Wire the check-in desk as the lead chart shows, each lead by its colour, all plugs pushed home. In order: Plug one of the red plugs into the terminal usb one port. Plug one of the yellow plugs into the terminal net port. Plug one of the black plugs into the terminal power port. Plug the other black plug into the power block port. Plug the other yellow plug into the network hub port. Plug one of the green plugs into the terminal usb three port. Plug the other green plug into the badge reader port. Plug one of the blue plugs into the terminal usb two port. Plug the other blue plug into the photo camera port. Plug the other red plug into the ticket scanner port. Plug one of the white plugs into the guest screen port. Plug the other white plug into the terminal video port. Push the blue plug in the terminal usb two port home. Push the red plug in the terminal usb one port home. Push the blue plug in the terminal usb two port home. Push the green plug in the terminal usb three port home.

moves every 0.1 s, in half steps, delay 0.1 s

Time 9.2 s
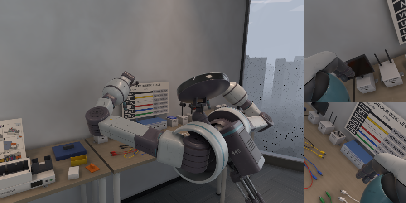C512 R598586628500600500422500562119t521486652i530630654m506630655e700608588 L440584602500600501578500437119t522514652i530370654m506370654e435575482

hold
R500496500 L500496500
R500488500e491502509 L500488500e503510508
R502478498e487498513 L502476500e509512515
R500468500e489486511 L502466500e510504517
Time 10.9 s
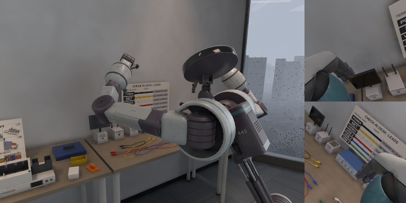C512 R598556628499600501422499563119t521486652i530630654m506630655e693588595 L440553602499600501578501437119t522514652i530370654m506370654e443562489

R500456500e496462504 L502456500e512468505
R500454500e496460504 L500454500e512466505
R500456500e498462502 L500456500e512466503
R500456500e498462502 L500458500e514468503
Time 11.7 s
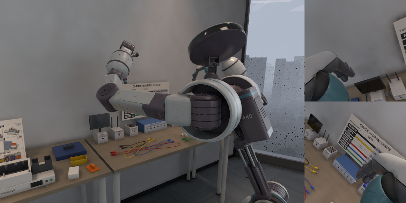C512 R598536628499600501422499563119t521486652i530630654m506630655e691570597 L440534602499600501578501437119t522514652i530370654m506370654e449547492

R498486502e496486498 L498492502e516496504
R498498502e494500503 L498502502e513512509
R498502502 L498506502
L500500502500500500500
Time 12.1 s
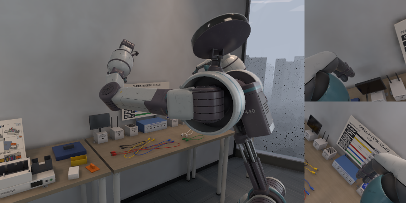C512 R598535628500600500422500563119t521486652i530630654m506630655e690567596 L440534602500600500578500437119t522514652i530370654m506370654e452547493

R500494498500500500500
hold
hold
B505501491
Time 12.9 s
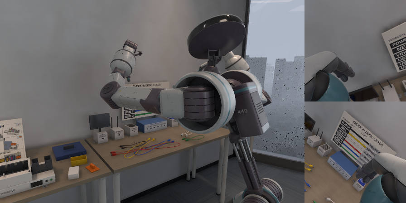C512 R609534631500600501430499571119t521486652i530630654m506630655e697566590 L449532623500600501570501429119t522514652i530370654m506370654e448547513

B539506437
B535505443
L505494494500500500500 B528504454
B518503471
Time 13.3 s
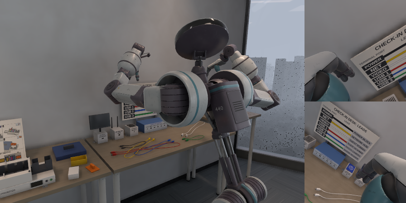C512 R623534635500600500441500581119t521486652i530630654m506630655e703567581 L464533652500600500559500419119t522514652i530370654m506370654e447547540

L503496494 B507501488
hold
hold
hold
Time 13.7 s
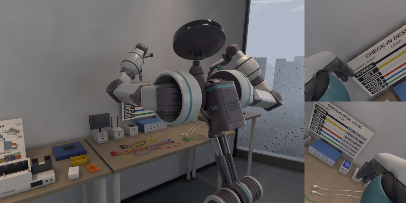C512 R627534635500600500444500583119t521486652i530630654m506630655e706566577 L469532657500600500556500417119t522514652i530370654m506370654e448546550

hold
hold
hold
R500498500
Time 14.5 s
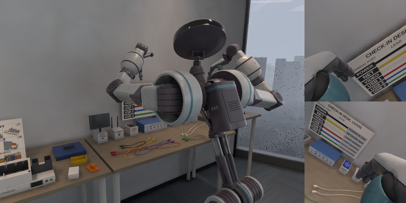C512 R627534635500600500444500583119t521486652i530630654m506630655e706566577 L469532657500600500556500417119t522514652i530370654m506370654e448547550

Li496500500m500536493
Li493500499m501564468
Li493500499m502560447
Lm503537449
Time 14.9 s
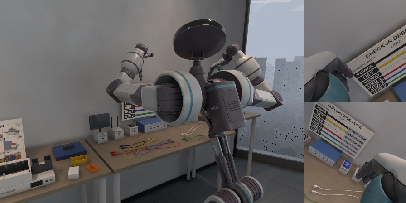C512 R627534635500600500444500583119t521486652i530630654m506630655e706566577 L469532657500600500556500417096t522514652i525371653m506423636e448547550

L500500500
Lm501503489
Lm500501496
hold
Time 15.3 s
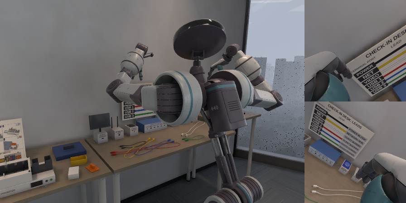C512 R627534635500600500444500583119t521486652i530630654m506630655e706566577 L469532657500600500556500417085t522514652i522371653m508446593e448547550

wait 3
Ri498500500m500488500
Ri495500500m500458491
Ri493500499m501433464
Ri494500499m503440445
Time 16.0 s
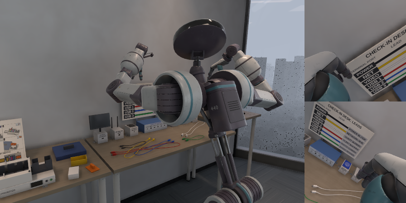C512 R627534635500600500444500583109t521486652i527629653m506601650e706566577 L469532657500600500556500417085t522514652i522371653m508446593e448547550

Rm501468454
Rm500491477
Rm501497491
Rm501499494
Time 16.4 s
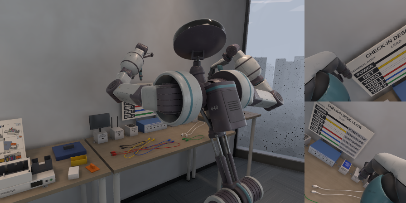C512 R627534635500600500444500583086t521486652i522629653m508555598e706566577 L469532657500600500556500417085t522514652i522371653m508446593e448547550

Rm501500495
hold
hold
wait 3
R491514505500498500500t500503501i499489502 L491506487t500497501i500510502e480498484
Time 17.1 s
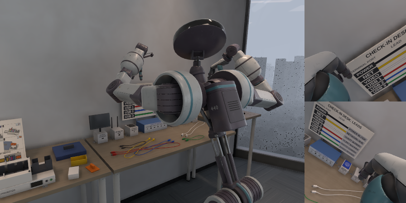C512 R627534635500600500444500583086t521486652i522629653m509554593e706566577 L469532657500600500556500417085t522514652i522371653m508446593e448547550

R482530514500494500500t500507501i499486502 L481512470t500493501i500514502e455494465
R470550523502484502500t500510501i500485501 L462524442503502506500t500490501i500515501e422498434
R457568530506474505500t500511500i500488500 L450534419505504511500t500489500i500512500e410520415
R450578535507464507500t500510500i500489500 L442542402509506515500t500490500i500511500e409546402
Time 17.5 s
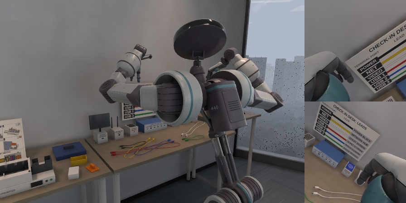C512 R623542639499600501437498578069t522495653i521614654m509554593e706569576 L463536649496600502555504416069t522505653i522386654m508446593e439546542

R452580537507456507500t500510500i500489495 L440546397508510517500t500490500i500511500e414556395
R454580538507452509500t500510500i501489490 L438548395508512517500t500490500i500511500e419556383
R454580538507452509500t500510499i502490485 L438546395511514515500t500489500i500511500e432566381
R454580536509452509500t500510494i503491486 L438546395511516515500t500488500i500511500e441570371
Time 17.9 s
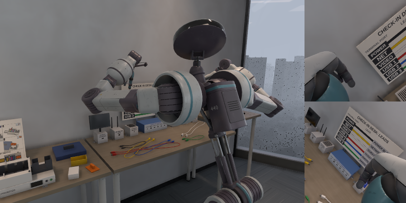C512 R612559647493600505416492553049t522507653i522598647m509554593e705576574 L450545627484598511547518414049t522493653i522400654m508446593e420557519

R454580538509452509500t501512486i502491491 L436550395511518513500t499488500i500511500e444562358
R452580539507454509500t503511482i502491496 L436546395511520511500t500489500i501511500e448546340
R452584539507458507500t502509486i501491499 L436548393507522507500t500490500i501511500
R456574536506470505500t501508493i501495500 L434544395506524505500t500490500i501509500
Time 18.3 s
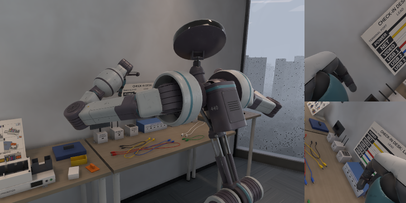C512 R601577655486599506403485520028t524522638i525586635m509554593e704577576 L437555605476594522532530410029t521479653i522413655m508446593e408570488

R463562530504482504500t500509498i501495500 L434546397506528503500t500490500i501504500
R474544521502492502500t500508499 L434544397502530498500t500490500i500503500
R485528513t500506500i500497500 L434544397498530496500t500499500i500502500e501468309
R493512505t500502500 L436542399496532496500t501490498i502514497m500500497
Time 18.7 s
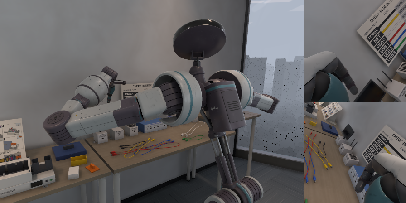C512 R593589661483598506402483508014t524533633i526580635m509554593e702571581 L422566580481594530510532406013t521467653i523420655m508446593e404571439

Rt500502500 L436542401495532493500t500499500i500501500m500499500
R500502500t500503500 L435542403491532491500t500496500m500500501
Rt500500499i500498499 L433540405489532493500t500496499i500501500m500500501
Rt500504498i501495498m500500498 L433542407489530493500t501484495i502515495m500500496
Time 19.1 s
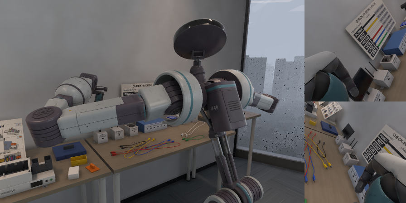C512 R593590661483598507402482508011t524535634i526579635m509554593e702571581 L411574562490595528491527404009t522464653i524423654m508445593e408560415

Rt500502500i500501500m499500500 L433542405487528493500t500500501i500498501m500501500
Rt500503499i500498499m500500499 L433542403487526493500t499504502i499492502m500500501
Rt500500501i500503501m500500501 L435542403486524495500
L442538414490514497500
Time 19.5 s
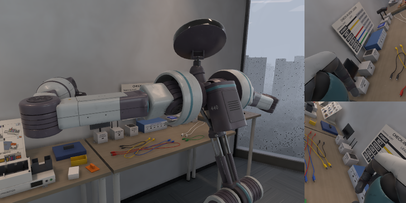C512 R593590661483598507402483508008t524538632i526577634m508554592e702571581 L396585538499598520471519406007t521462653i524422655m508446593e415543396

Ri500502501m500500501 L453530429
L469520451498502500500
L481512470
L491508487
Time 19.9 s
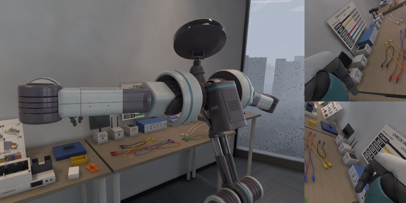C512 R593590661483598507402483508009t524537633i526579635m508554593e702571581 L389589527501598519469518407008t521462653i524421655m508446593e418534390

hold
hold
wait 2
Rt500496505i498505507
Rt500484515i496521517
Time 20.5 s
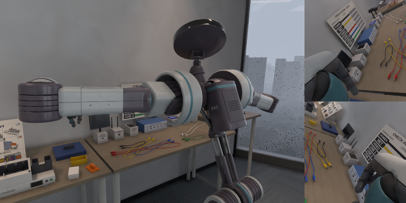C512 R593590662483598507402483508009t524537633i526579635m508554593e702571581 L389590526501598518469517407008t521462653i524421655m508446593e419533390

Rt499465520i495538518
Rt500460514i498538510
Rt499466504i499528500
Rt498481498
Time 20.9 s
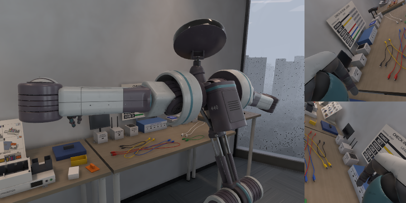C512 R593590662483598507402483508060t524505654i521617655m508554593e702571581 L388590526500598518469517407008t521462653i524421655m508446593e419533390

hold
hold
hold
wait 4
R485502490t499505501i500493502
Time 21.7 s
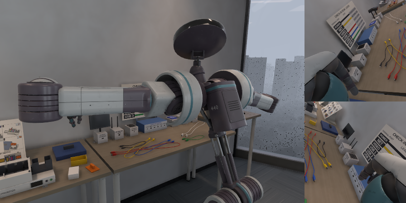C512 R593590662483598507402483508085t522486652i521629653m508554593e702571581 L389590526500598518469517407008t521462653i524421655m508446593e419533390

R466508478498500502500t499509501i500489502
R440516460492500503500t499511501i500487501e499480510
R419522446485502505500t500511500i500489500e498468516
R413524443481504508500t500510500i500490500e494464521
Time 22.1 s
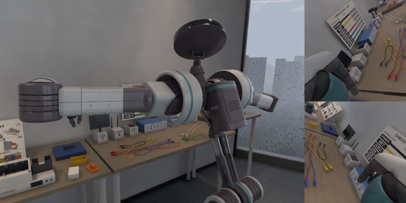C512 R586592657482598504402482509071t521495653i521618655m508554593e702569582 L389590526500598518469517407008t521462653i524421655m508446593e419533390

R417522447479504510500t500511500i500490500e490476523
R417522447479506512500t500511500i500489500e480514522
R409526441474508516500t500512500i500489500
R400530436470510517500t500511500i500489500
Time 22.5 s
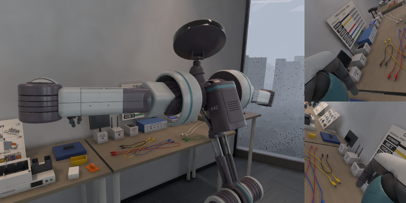C512 R568597644478597490403479515051t521508653i521605655m508554593e699564587 L388590526500598518469517407008t521462653i524421655m508446593e419534390

R398530433470514519500t500510500i500489500 L500500500
R398530433472518519500t500510500i501489500
R400530432472520519500t500509500i501489500
R402530432474522519500t500509500i501489500
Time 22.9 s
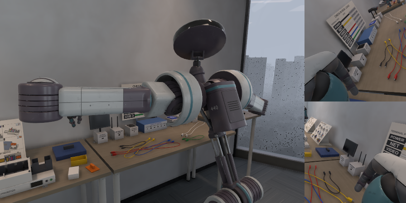C512 R547603629464589472409473530032t521521653i522591655m508554593e691581590 L388590527500598518469517407008t521462653i524421655m508446593e419533390

R402530432476526520500t500509500i501495500
R403530430476530518500t500510500i500495500
R403532428479532514500t500501500i500497500e444602476
R405530428481534512500t501509498i502486497m500500498e424630460
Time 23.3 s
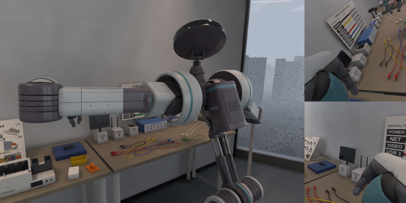C512 R525609614448578464420470551016t521532653i523582655m508554593e682597589 L389590526500598518469517407008t521462653i524421655m508446593e419533390

R406528432481534508500t500501500i500498500m500500501e417620462
R408526434481534506500m500500501e414596473
R406524432484536502500t501509498i501493498m500500499e403584482
R405526430482538500500t500500501i500502500m500501500e391580487
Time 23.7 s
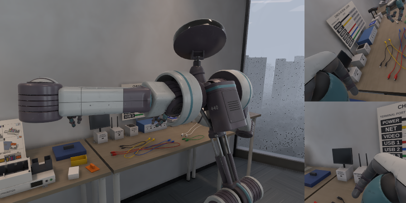C512 R505615599435569467436475573010t521536653i524577654m509554593e666620583 L388589526500598518469517407008t521462653i524421655m508446593e419533390

R406522434484536498500t500500501m500500501e384566496
R410524437484532496500t499497501i499507502m500500501e376560494
R410528437484530494500e365572464
R410534437485530492500e354580435
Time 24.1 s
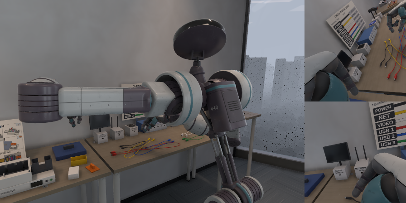C512 R485620585429566476457486589009t521537654i524578654m509555593e642635581 L388590526500598518469517407008t521462653i524421655m508446593e419533390

R406546434485528490500e356574417
R404558432485526490500e364560410
R417566445489518493500e401542424
R439572464494510495500e449526445
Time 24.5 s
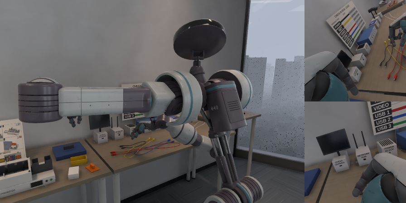C512 R465630572428567482476500597009t521538653i523579655m509555593e612650564 L388590526500598518469517407008t521462653i524421655m508446593e419533390

R466564480e483514466
R485544492
R494526497
hold
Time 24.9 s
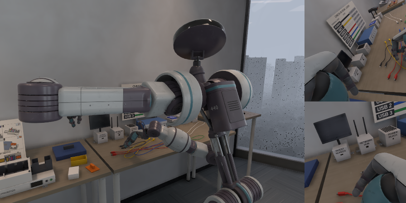C512 R456643567429568483480503598009t521538653i523579655m509555593e606654556 L389590526500598518469517407008t521462653i524421655m508446593e419533390

hold
hold
R498502502
R486504503
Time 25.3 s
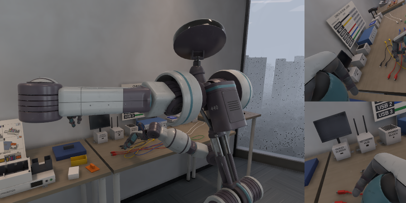C512 R456644567429568484480502598009t521538653i523579655m509555593e606654555 L388590526500598518469517407008t521462653i524421655m508446593e419533390

R472506503500498500500
R449514505500496500500
R435524508500494500500e453494511
R441532506e459494508
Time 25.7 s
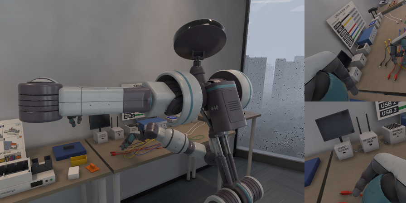C512 R450646567429568483478503598009t521538653i523579655m509555593e601654556 L389590526500598518469517407008t521462653i524421655m508446593e419533390

R457534504e474498499
R478528500
R492520499
R498510500
